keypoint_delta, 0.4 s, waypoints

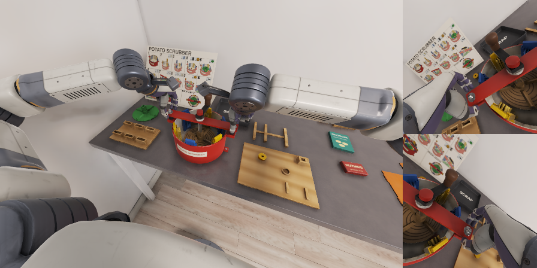R 116 329 352, 0 100 0, 33 0 94, 36, tips 16 23 124, 24 73 125, 6 74 125, -10 40 65, -21 39 59. L -126 328 436, 0 100 1, -33 0 -95, 41, tips 15 -19 125, 24 -75 125, 6 -75 125, -10 -40 66, -21 -39 59. Base. Camera 478, 0 73 69, 100 0 0

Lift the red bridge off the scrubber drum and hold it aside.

R500503500504501512495501488t500512497i499494499m500493499r500500499l500500500 L500503500505501515494501484t500487498i500509499m500509499r500500500l500500499 B500500500
